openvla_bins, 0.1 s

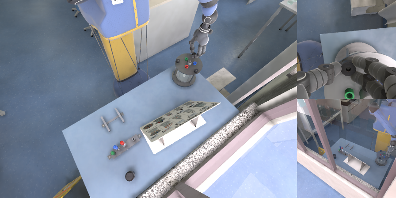R 322 -326 958, -1 42 91, 44 82 -38, 17, tips 0 -20 177, 15 19 178, -15 19 178. Base. Camera 922, 0 -43 -90

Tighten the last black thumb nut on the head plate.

129 128 128 128 145 164 0 128 130 127 128 127 127 128 127 127 128 128 128
